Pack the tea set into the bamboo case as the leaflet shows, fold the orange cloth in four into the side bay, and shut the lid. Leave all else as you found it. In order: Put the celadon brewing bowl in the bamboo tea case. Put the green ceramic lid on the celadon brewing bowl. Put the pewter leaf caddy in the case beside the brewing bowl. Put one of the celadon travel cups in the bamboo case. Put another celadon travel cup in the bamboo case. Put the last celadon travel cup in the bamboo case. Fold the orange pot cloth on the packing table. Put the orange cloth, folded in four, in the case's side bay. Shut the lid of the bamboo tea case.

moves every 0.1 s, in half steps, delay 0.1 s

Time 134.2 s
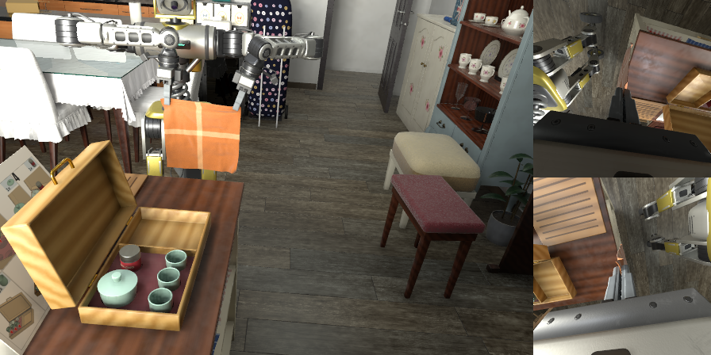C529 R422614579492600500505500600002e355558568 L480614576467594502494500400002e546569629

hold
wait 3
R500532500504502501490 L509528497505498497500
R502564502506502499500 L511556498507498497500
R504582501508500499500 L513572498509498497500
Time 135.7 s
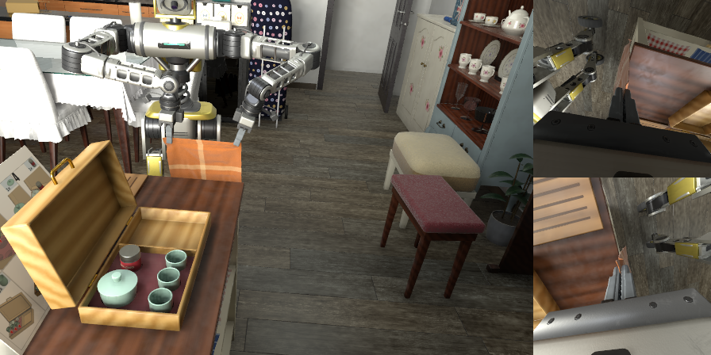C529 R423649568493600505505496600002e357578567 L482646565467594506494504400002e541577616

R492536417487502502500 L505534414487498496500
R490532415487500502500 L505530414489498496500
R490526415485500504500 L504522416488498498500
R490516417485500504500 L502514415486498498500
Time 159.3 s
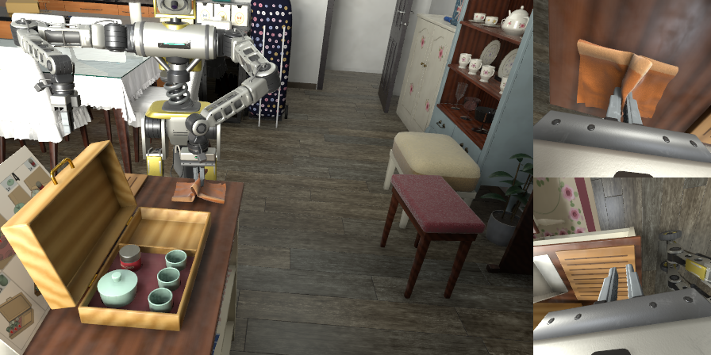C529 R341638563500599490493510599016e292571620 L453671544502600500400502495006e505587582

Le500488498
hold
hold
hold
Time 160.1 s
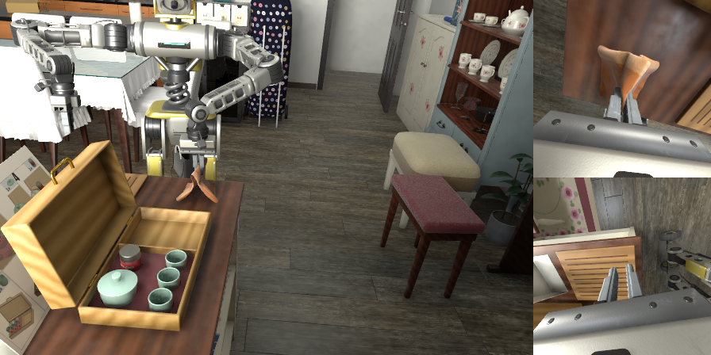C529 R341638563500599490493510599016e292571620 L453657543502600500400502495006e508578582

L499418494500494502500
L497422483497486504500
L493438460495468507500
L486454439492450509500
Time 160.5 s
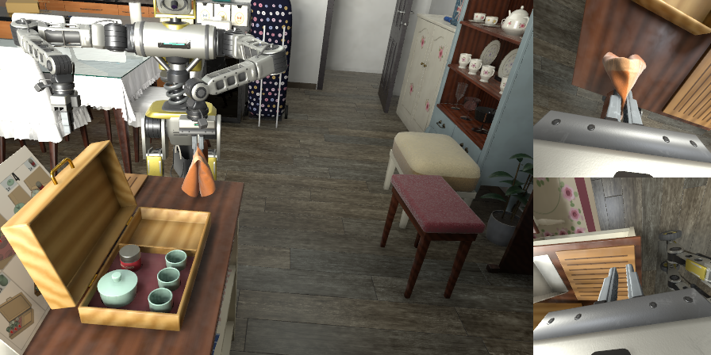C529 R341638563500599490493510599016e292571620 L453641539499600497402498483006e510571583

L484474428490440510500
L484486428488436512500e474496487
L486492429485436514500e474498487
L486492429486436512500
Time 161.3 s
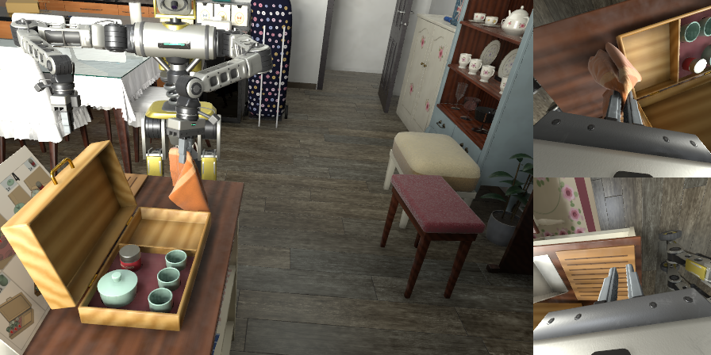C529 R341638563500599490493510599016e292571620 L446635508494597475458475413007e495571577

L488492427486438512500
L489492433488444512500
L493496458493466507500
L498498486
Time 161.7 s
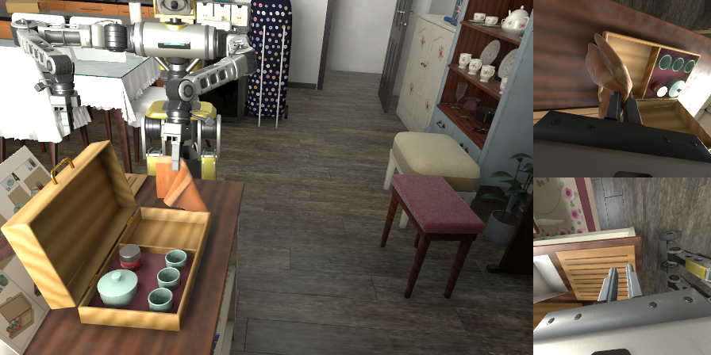C529 R341638563500599490493510599016e292571620 L444633496497594467494466406006e485573575

hold
hold
hold
hold
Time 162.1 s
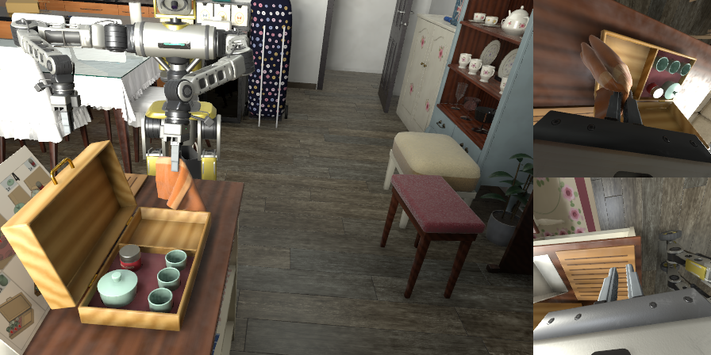C529 R341638563500599490493510599016e292571620 L444633495498594466495466406006e483573574

hold
hold
hold
hold
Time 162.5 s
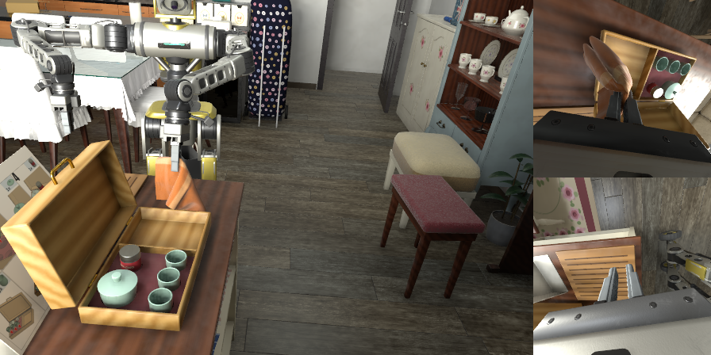C529 R341638563500599490493510599016e292571620 L444633495498594466495466406006e483573574

hold
hold
hold
hold
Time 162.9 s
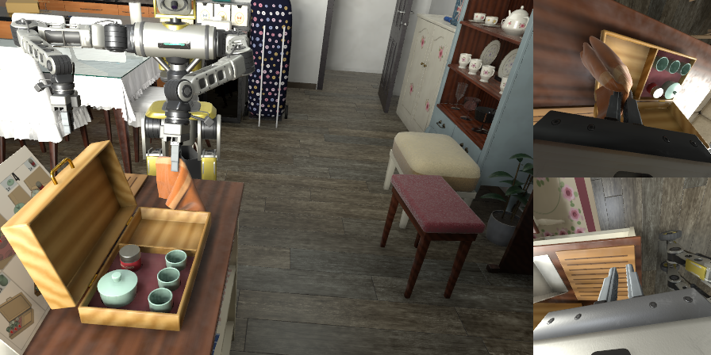C529 R341638563500599490493510599016e292571620 L444633495498594466495466406006e483573574

hold
hold
hold
hold
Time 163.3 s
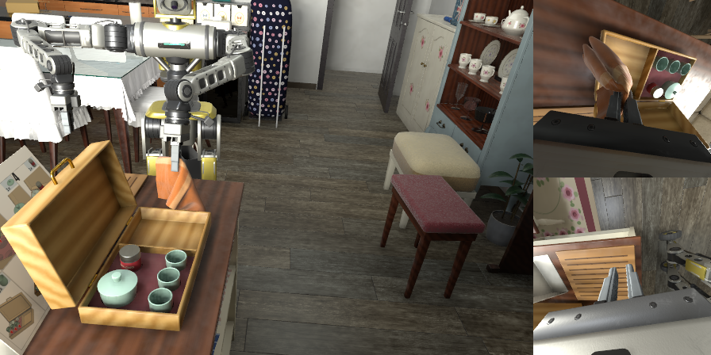C529 R341638563500599490493510599016e292571620 L444633495498594466495466406006e483573574

hold
hold
hold
hold
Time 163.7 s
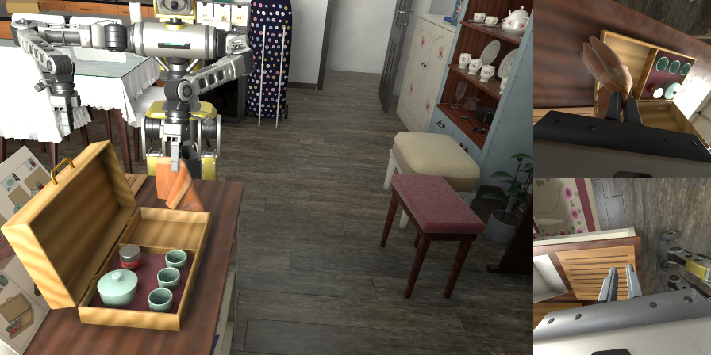C529 R341638563500599490493510599016e292571620 L444633495498594466495466406006e483573574

hold
hold
hold
hold
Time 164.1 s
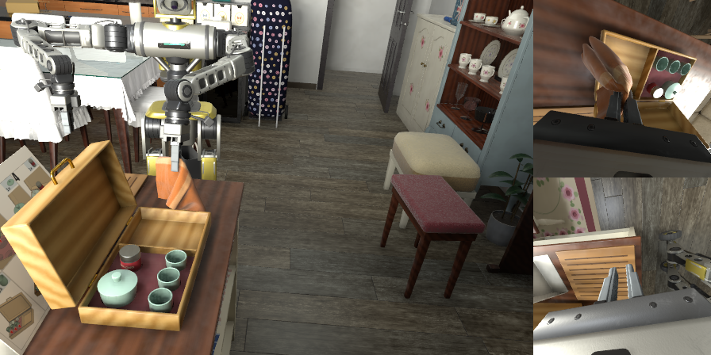C529 R341638563500599490493510599016e292571620 L444633495498594466495466406006e483573574

hold
hold
hold
hold
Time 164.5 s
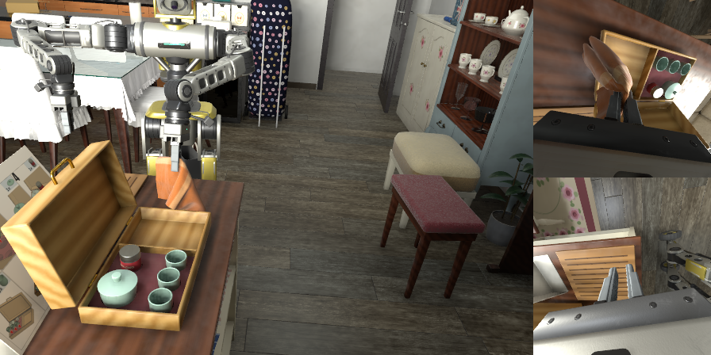C529 R341638563500599490493510599016e292571620 L444633495498594466495466406006e483573574

hold
hold
hold
hold
L503472517503510496500
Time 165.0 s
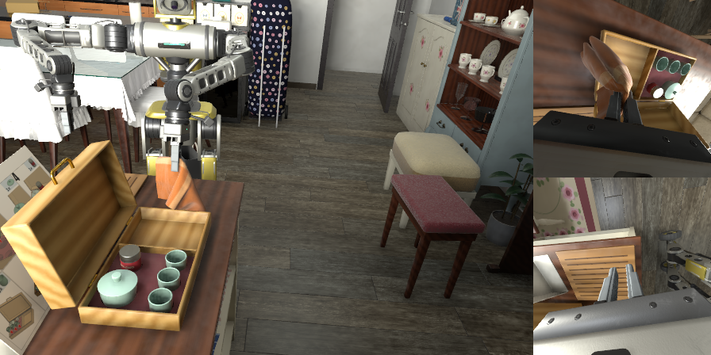C529 R341638563500599490493510599016e292571620 L444633495498594466495466406006e483573574

L506444536507520493500
L510426546510526491500
L509430552512532492500
L509440566512538492500
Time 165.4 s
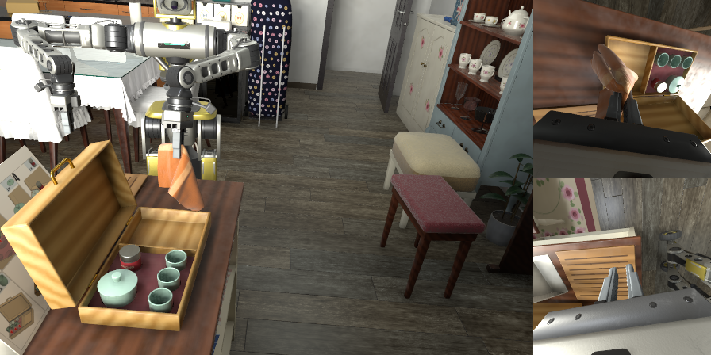C529 R341638563500599490493510599016e292571620 L445623501498595470482470406006e489567576

L510456585512546490500
L511476601514554490500
L511492612514558490500
L511502615514562492500e562488531
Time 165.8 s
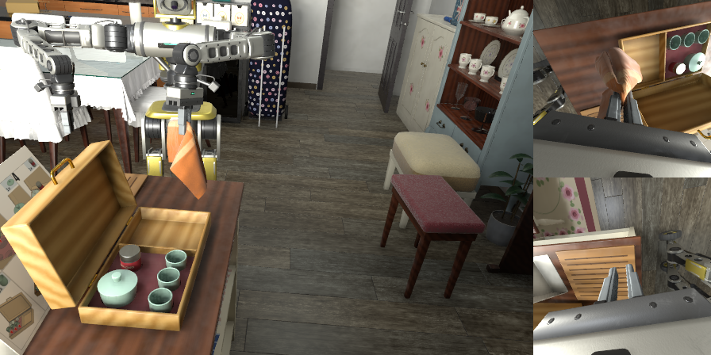C529 R341638563500599490493510599016e292571620 L447613519496598479450480415007e501560580

L511504615515562493500
L511504615516562491500
L511506615514562490500
L511510615512558492500
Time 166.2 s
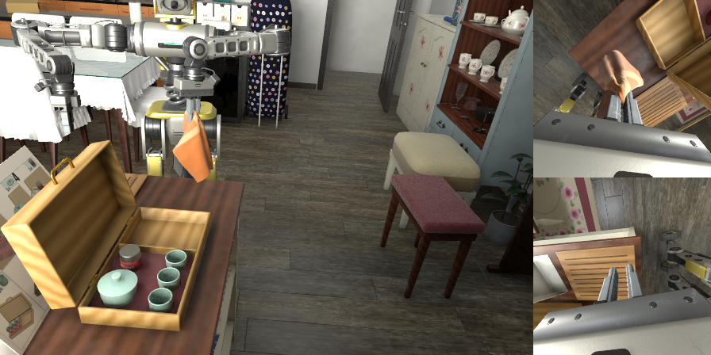C529 R341638563500599490493510599016e292571620 L450614543496599491417491445006e513559587

L511514612511552494500
L508522597509542495500
L506528584507534497500e522506516
L503534576504528499500
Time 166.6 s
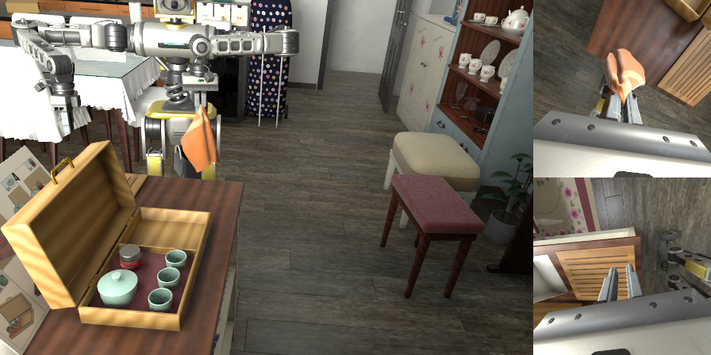C529 R341638563500599490493510599016e292571620 L452617566499600498402499480006e520560592

L504538572502524500500
L503544567502520500500
L504548560502518500500
L501554543500514500500
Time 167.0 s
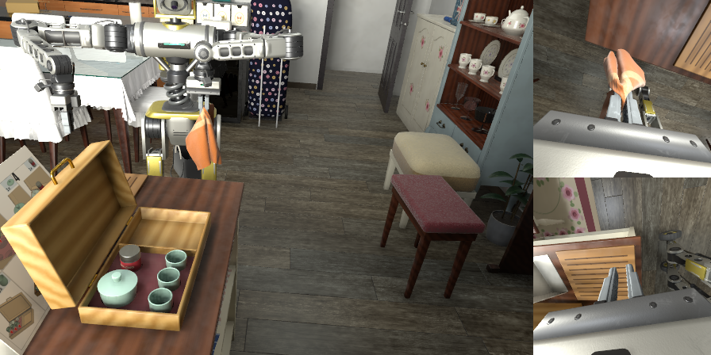C529 R342638563500599490493510599016e292571620 L453625582499600500400499498006e524563594

L500558522500508500500
L499560506
L499560496e493528493
Re500496500 L499558484e491524490
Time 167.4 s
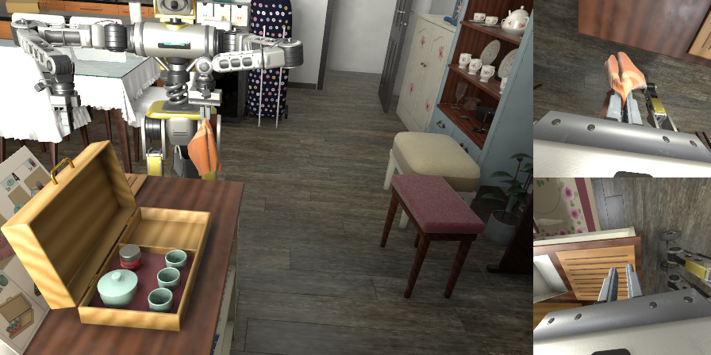C529 R341638563500599490493510599016e292571620 L453637588499600500400499505006e524570593

L499550467
L498538453
L498530443
L497520437
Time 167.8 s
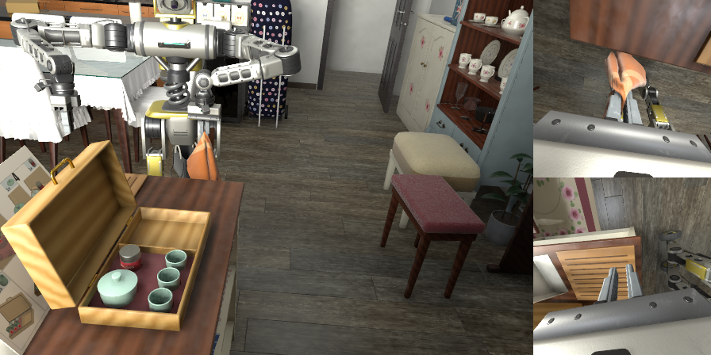C529 R341638563500599490493510599016e292571620 L453648581499600500400499505006e522575591

L497516437
L495516436
L495516434
L497516437
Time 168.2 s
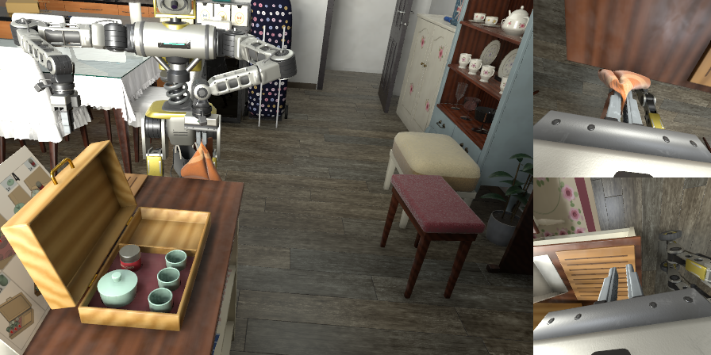C529 R341638563500599490493510599016e292571620 L452653566499600500400499505006e517577588

L498516439
L498514443
L495514444
L495512444
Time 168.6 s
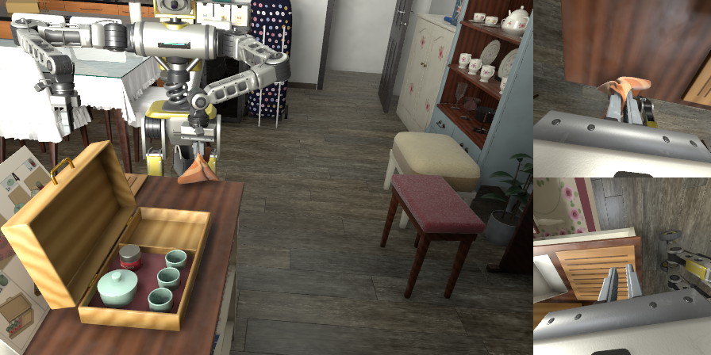C529 R341638563500599490493510599016e292571620 L451656553499600500400499505006e512580584

L498512443
L497512445
L496512451
L499506469
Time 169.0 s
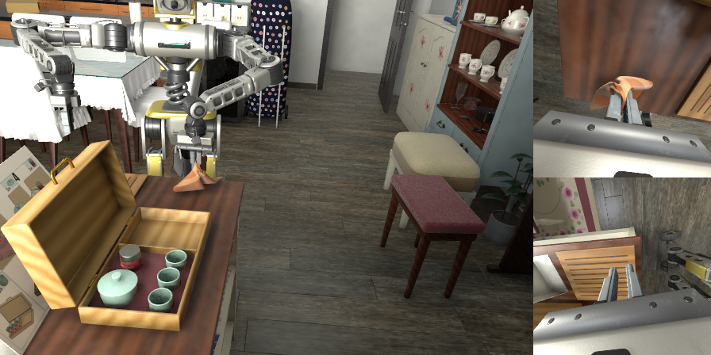C529 R341638563500599490493510599016e292571620 L451658542499600500400499505006e507582582

L500502490
hold
hold
hold
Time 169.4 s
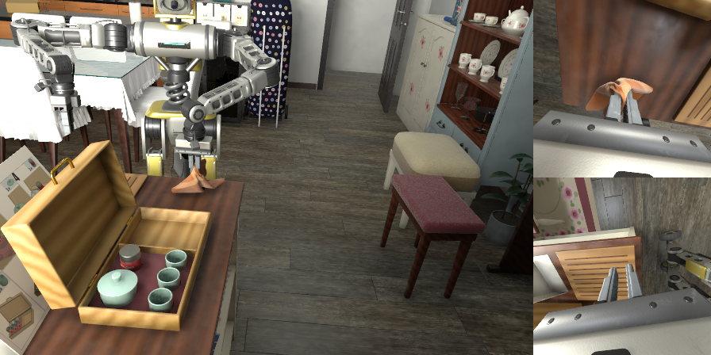C529 R341638563500599490493510599016e292571620 L450659539499600500400499505006e505582581

L516506487
L531512473
L538514468
L538514468
